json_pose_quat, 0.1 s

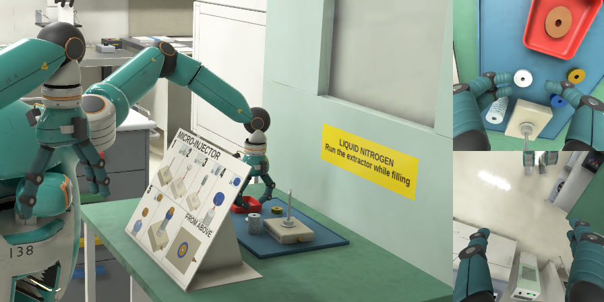R 354 -114 325, 0 0 -100, 0 100 0, 126, tips 0 -75 146, 12 74 147, -12 74 147. L 148 712 49, 0 0 -100, 25 97 0, 46, tips 0 32 130, 12 -30 131, -12 -31 131. Base. Camera 1189 -831 696, -57 78 -26, 80 60 3
{"right": {"position": [0.354, -0.114, 0.325], "rotation": [0.002, -0.001, 1.000, 0.000], "gripper": 0.126, "thumb": [0.000, -0.075, 0.146], "index": [0.012, 0.074, 0.147], "middle": [-0.012, 0.074, 0.147]}, "left": {"position": [0.148, 0.712, 0.049], "rotation": [0.002, -0.128, -0.992, 0.001], "gripper": 0.046, "thumb": [0.000, 0.032, 0.130], "index": [0.012, -0.030, 0.131], "middle": [-0.012, -0.031, 0.131]}, "base": [0.000, 0.000, 0.000]}

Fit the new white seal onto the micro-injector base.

{"right": {"position": [0.354, -0.114, 0.326]}, "left": {"position": [0.162, 0.701, 0.043]}}
